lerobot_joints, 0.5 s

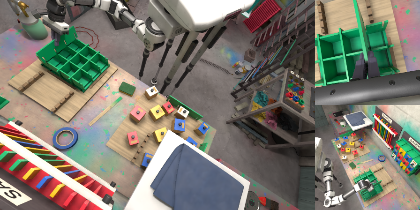R joints 85 84 -62 106 -87 89 -3, 714 -241 1052, 46 19 -87, 39 -92 0, 5. Torso joints 617. Base. Camera 748 466 1753, -38 -16 -91, -78 59 22
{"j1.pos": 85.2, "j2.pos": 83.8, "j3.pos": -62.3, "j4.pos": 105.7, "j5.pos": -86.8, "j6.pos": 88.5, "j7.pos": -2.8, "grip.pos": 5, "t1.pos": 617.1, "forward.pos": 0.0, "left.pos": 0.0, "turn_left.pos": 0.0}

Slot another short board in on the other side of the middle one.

{"j1.pos": 86.3, "j2.pos": 81.0, "j3.pos": -65.4, "j4.pos": 107.6, "j5.pos": -89.9, "j6.pos": 86.5, "j7.pos": -3.4, "grip.pos": 0, "t1.pos": 617.0, "forward.pos": 0.1, "left.pos": 0.0, "turn_left.pos": 0.0}
